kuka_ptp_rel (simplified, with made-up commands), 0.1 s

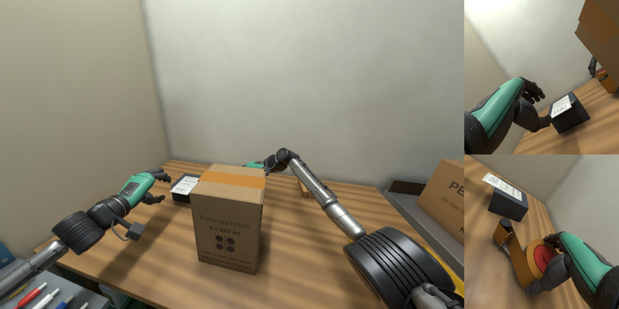R joints 76 8 -32 43 62 -61 -38, 740 -56 54, 15 18 -97, 64 73 23, 96, tips 15 -11 123, 21 109 123, 5 106 126, -12 105 122, -28 101 104. L joints 16 57 -10 124 12 -27 46, 591 234 134, 74 -19 -65, -62 17 -76, 40, tips 15 -19 124, 21 -74 125, 4 -75 125, -12 -75 122, -28 -77 109. Torso joints 204. Base. Head 1 13. Camera 175 2 437, 92 2 -40, 2 -100 0

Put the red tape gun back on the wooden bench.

R: PTP_REL {A1 -0.35, A2 -0.03, A3 0.05, A4 -0.10, A5 0.02, A6 0.31, A7 -0.31}
R: GRIP(88.5)
L: GRIP(39.8)
